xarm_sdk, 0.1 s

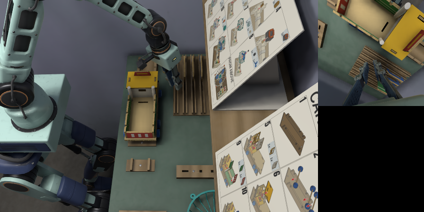R 485 164 125, 21 0 -98, -72 68 -15, 19. Base. Camera 515 -562 1024, -8 57 -82, 100 3 -7
arm.set_servo_cartesian([484.8, 163.7, 125.5, -171.1, 8.2, -132.3])
arm.set_gripper_position(117)
base.move(0.0, 0.0, 0.0)

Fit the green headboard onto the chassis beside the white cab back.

arm.set_servo_cartesian([520.9, 213.9, 122.5, -166.1, 8.0, -118.6])
base.move(-0.2, -0.2, 0.0)
